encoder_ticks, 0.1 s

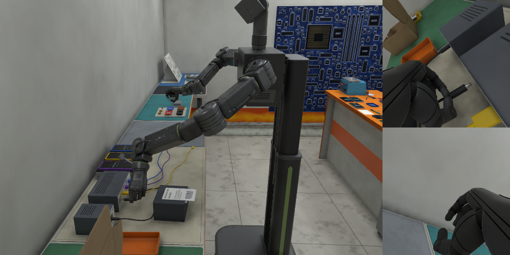R joints 88 77 -122 125 -8 -72 117, 503 -377 198, 50 -20 -84, 73 -41 54, 7, tips 15 25 91, 15 53 92, 6 37 62, -8 34 55, -18 33 50. L joints 61 47 -90 66 42 -77 130, 553 449 32, 13 0 -99, 5 -100 0, 0, tips 15 -32 90, 16 -44 92, 6 -37 53, -9 -36 47, -18 -35 43. Torso joints 816. Base. Camera 291 1424 681, 4 -94 -34, -100 -4 -1
3050,2919,654,3473,1958,1224,3377,7,15,25,91,15,53,92,6,37,62,-8,34,55,-18,33,50,2742,2588,1025,2801,2531,1177,3526,0,15,-32,90,16,-44,92,6,-37,53,-9,-36,47,-18,-35,43,816,0,0,2048

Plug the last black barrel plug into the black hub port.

3050,2919,654,3473,1958,1224,3377,7,15,25,91,15,54,92,6,37,62,-8,34,55,-18,33,50,2744,2566,1030,2767,2536,1165,3533,0,16,-41,85,18,-36,87,6,-37,53,-9,-36,47,-18,-35,42,816,0,0,2048
